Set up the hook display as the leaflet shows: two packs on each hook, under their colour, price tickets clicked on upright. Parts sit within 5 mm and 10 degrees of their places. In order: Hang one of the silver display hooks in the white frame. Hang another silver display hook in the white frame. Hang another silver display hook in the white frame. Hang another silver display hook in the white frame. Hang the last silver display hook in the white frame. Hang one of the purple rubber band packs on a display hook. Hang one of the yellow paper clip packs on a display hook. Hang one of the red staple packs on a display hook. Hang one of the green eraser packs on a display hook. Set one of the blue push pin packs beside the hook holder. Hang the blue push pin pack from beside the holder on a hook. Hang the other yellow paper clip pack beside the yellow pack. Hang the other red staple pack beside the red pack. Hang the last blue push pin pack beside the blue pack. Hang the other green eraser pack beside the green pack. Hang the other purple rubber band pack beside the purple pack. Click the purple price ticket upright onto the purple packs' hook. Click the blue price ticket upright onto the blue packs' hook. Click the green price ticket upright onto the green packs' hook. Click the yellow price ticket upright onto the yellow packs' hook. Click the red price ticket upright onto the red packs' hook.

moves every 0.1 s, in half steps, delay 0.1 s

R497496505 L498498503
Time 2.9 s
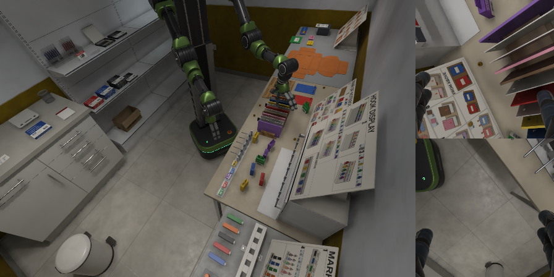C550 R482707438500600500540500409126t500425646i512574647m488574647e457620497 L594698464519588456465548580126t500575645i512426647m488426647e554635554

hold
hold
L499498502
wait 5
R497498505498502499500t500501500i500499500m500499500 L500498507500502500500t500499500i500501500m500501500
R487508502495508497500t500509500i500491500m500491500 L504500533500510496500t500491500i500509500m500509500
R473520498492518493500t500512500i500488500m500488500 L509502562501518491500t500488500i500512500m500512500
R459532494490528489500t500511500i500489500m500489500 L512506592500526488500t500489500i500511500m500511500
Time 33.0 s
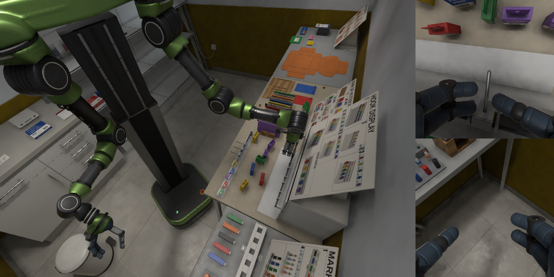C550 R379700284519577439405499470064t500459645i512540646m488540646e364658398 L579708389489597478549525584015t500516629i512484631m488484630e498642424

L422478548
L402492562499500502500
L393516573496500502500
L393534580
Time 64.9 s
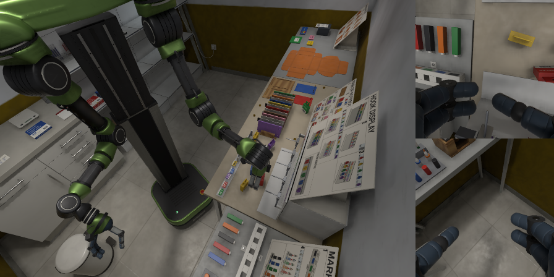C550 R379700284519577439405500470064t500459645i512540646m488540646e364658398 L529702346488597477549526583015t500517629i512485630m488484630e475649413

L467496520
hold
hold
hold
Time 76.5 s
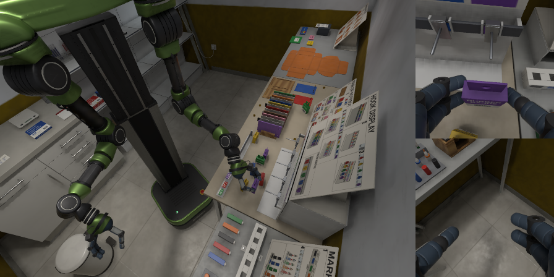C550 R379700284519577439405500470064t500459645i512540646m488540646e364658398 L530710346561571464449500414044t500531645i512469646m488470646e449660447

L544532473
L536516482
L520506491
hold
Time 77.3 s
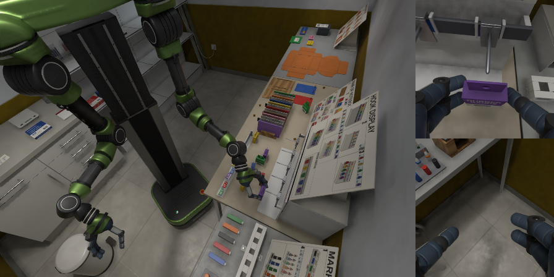C550 R379700284519577439405500470064t500459645i512540646m488540646e364658398 L538716341561571464449500414044t500531645i512469646m488470646e456659439

L511496493
L518496490
L521496489
L524498487
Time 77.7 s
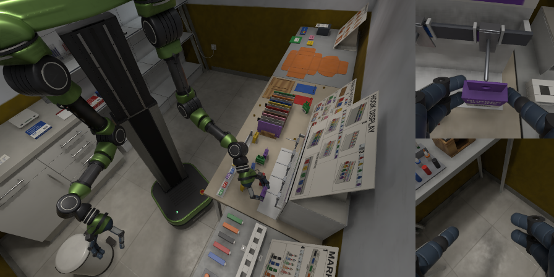C550 R379700284519577439405500470064t500459645i512540646m488540646e364658398 L540715340561571465449501414044t500531645i512469646m488470646e457659438

L527496486
L531496484
L531498484
L528498484
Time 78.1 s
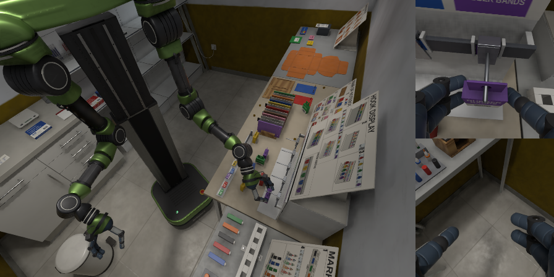C550 R379700284519577439405500470064t500459645i512540646m488540646e364658398 L545715337561571465449501414044t500531645i512469646m488470646e461658434

L521500489
hold
hold
L500498500
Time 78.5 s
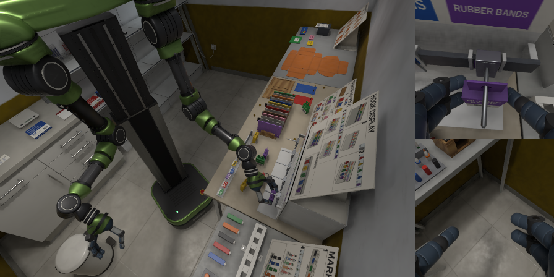C550 R379700284519577439405500470064t500459645i512540646m488540646e364658398 L548715335561571465449501414044t500531645i512469646m488470646e464657431

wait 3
Lt500492499i500507499m500507499
Lt500501500i500501500m500501500
Lt500502500i500498500m500499500
Lt500502500i500497500m500497500
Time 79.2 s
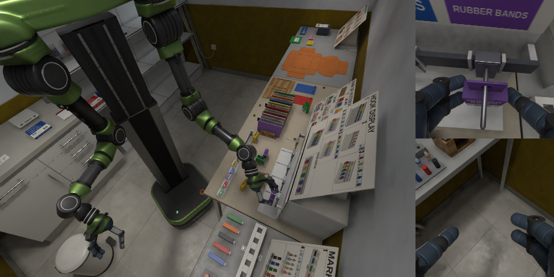C550 R379700284519577439405500470064t500459645i512540646m488540646e364658398 L548715335561571465449501414046t500533645i512469646m488469647e465657431

Lt500503500i500496500m500496500
Lt500507500i500493500m500491500
Lm500493500
Li500495500
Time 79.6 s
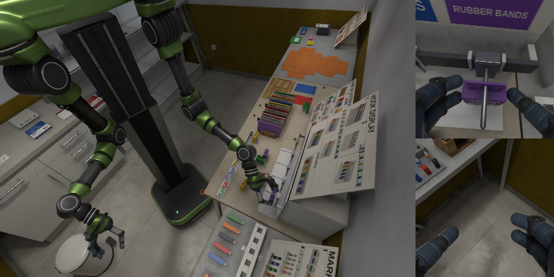C550 R379700284519577439405500470064t500459645i512540646m488540646e364658398 L548715335561571465449501414057t500537645i512464646m488463647e465657431

hold
hold
L491496506
L480490514
L459480525
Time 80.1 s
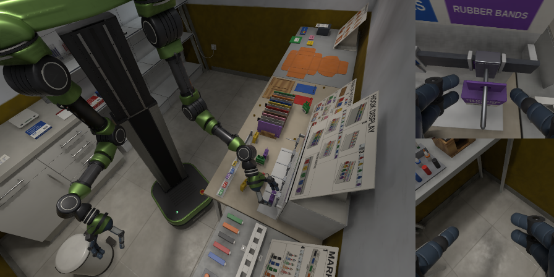C550 R379700284519577439405500470064t500459645i512540646m488540646e364658398 L548715335561571465449501414063t500540645i512460646m488460647e465657431

L440470536
L429466555502500501500
L429468579502500504500
L449474600504500505500
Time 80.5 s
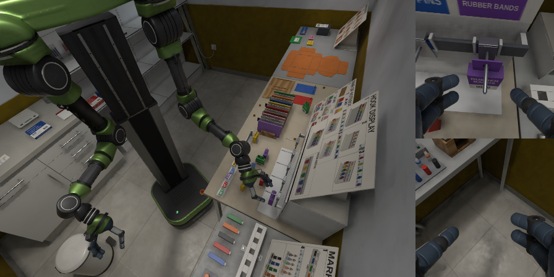C550 R379700284519577439405500470064t500459645i512540646m488540646e364658398 L540712340561571465449501414063t500540645i512460646m488460647e457659438

L476486617505500508500
L500496627505502510500
L513502629507502511500
L516504631507502511500
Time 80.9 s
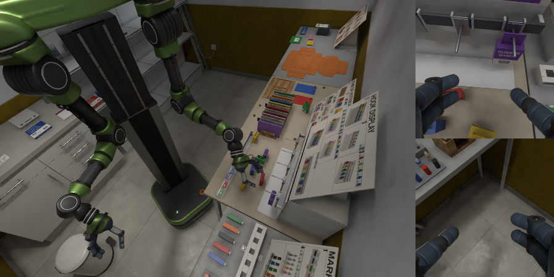C550 R379700284519577439405500470064t500459645i512540646m488540646e364658398 L534708358558574466449501414063t500540645i512460646m488460647e446660450

L517504630507502511500
L516504631507502511500
L516504631507502511500
L518504632507502511500
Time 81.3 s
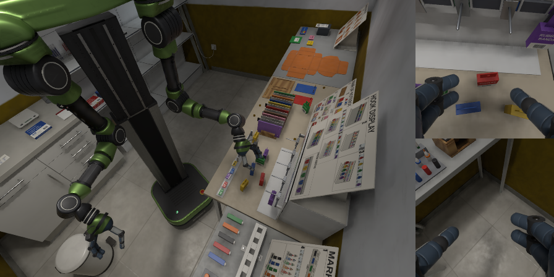C550 R379700284519577439405500470064t500459645i512540646m488540646e364658398 L537709380552579468447500415063t500540645i512460646m488460647e440659452

L518504632508502510500
L517506630510502511500
L518508628510502511500
L518512625509500512500
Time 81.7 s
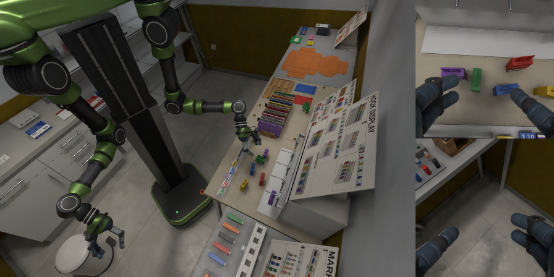C550 R379700284519577439405500470064t500459645i512540646m488540646e364658398 L539710402547583470446500416063t500540645i512460646m488460647e438659450

L517518623507500511500
L517522618507500511500
L515528614507502511500
L516530608508502510500
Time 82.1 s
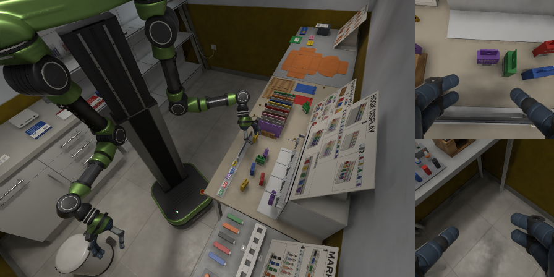C550 R379700284519577439405500470064t500459645i512540646m488540646e364658398 L542713422541587473445500416063t500540645i512460646m488460647e443659447

L513532602508502510500
L511528586506502509500
L508522568
L505514545504500505500
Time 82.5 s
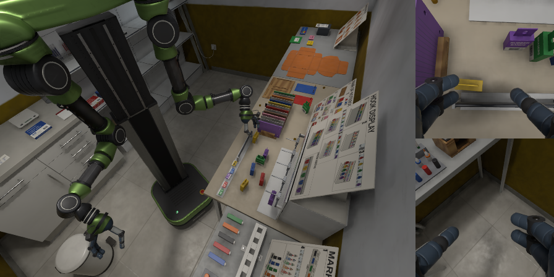C550 R379700284519577439405500470064t500459645i512540646m488540646e364658398 L544718440536590476444500417063t500540645i512460646m488460647e451660448

hold
L499502509
hold
hold
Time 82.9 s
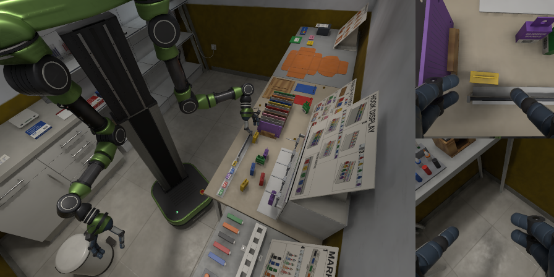C550 R379700284519577439405500470064t500459645i512540646m488540646e364658398 L545720445534591477444500417063t500540645i512460646m488460647e454659449

L499518497
L501536494t500495500i500504500m500504500
L504546493t500498500i500503500m500503500
L507542492t500494500i500505500m500505500
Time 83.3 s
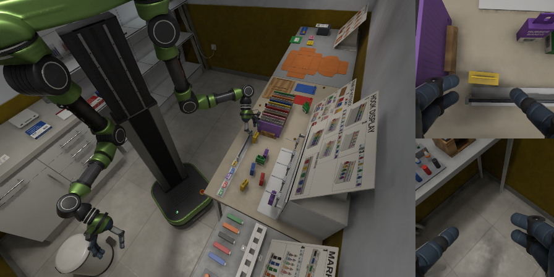C550 R379700284519577439405500470064t500459645i512540646m488540646e364658398 L545724445534591477444500417060t500539645i512462646m488462647e454659449

L509536494t500500501i500501500m500501500
L509532494
L510530495t500502500i500499500m500499500
L510528495
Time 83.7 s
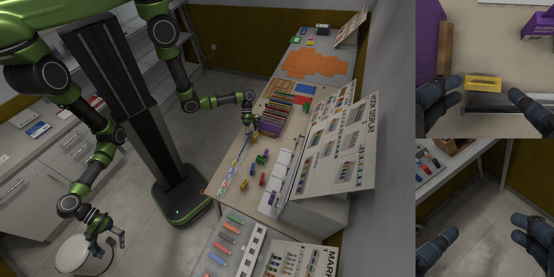C550 R379700284519577439405500470064t500459645i512540646m488540646e364658398 L547730443534591478444500417056t500537646i512464646m488464647e456659449

L509526494
L506524494
L505516496
hold
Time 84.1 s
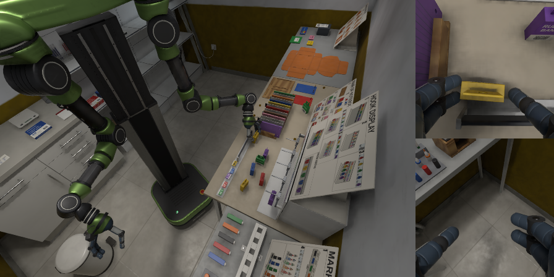C550 R379700284519577439405500470064t500459645i512540646m488540646e364658398 L549735442534591478444500417057t500538645i512464646m488463647e459659450

hold
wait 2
Lt500495500i500505500m500505500
hold
Lt500495500i500505500m500505500
